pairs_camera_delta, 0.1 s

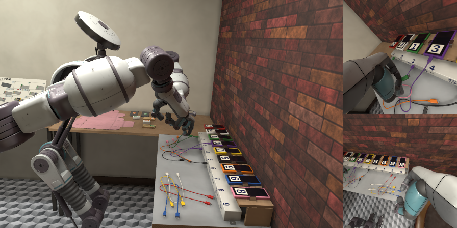R -23 31 924, -40 61 69, 88 47 9, 9, tips 24 37 133, 26 80 135, 8 54 93. L 96 132 1610, -8 95 30, -46 23 -86, 0, tips 24 -48 134, 28 -66 136, 9 -56 80. Base. Camera 707, 6 -96 -28

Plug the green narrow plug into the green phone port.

R: position x=+0 y=+0 z=+0 rotation rx=+0.0 ry=+0.0 rz=+0.0 grip=+1 thumb thumb_x=+0 thumb_y=+0 thumb_z=+0 index index_x=+0 index_y=+0 index_z=+0 middle middle_x=+0 middle_y=+0 middle_z=+0 | L: position x=+7 y=-16 z=+30 rotation rx=+1.6 ry=-8.9 rz=-1.4 thumb thumb_x=+3 thumb_y=-21 thumb_z=-14 index index_x=+4 index_y=+20 index_z=-14 middle middle_x=+0 middle_y=+0 middle_z=+0 | base forward=+0 left=+0 turn_left=+0.0
